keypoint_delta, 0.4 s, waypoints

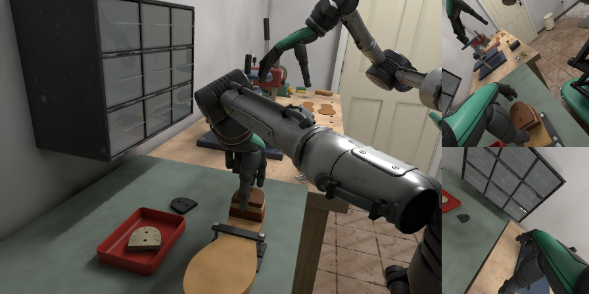R 170 124 807, 0 100 0, -94 0 33, 96, tips 15 -12 123, 21 106 124, 4 106 125, -13 107 122, -28 104 102. L 67 281 502, 5 100 -1, -33 1 -94, 75, tips 15 -2 125, 24 -92 126, 6 -91 125, -10 -41 61, -22 -39 55. Base. Camera 400, 2 36 93, 100 -5 0

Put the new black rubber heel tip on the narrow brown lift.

R500500500 L496475505500499504496501496t500498500i500500500m500501500r500501504l501500504 B501500500
